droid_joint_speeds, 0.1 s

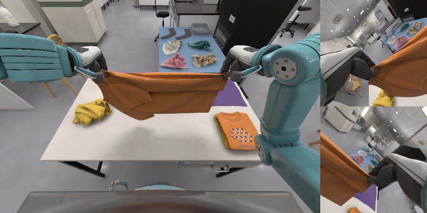R joints 41 22 -11 139 18 -113 26, 464 -227 1192, 34 0 -94, 94 1 34, 0, tips 15 36 125, 22 50 126, 6 51 126. L joints 117 57 -105 139 44 -78 90, 460 194 1191, 34 0 -94, -94 0 -34, 0, tips 16 -45 121, 16 -59 125, 3 -54 124. Torso joints 397. Base. Head 0 52. Camera 116 0 1447, 62 0 -79, 0 -100 0

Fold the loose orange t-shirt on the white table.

[0.00, 0.00, 0.00, 0.00, 0.00, 0.00, 0.00, 1.00, 0.000, 0.000, 0.000, 0.000, 0.000, 0.000, 0.000, 0.000, 0.000, 0.00, 0.00, 0.00, 0.00, 0.00, 0.00, 0.00, 1.00, 0.000, 0.000, 0.000, 0.000, 0.000, 0.000, 0.000, 0.000, 0.000, 0.000, 0.000, 0.000, 0.00, 0.00, 0.00]
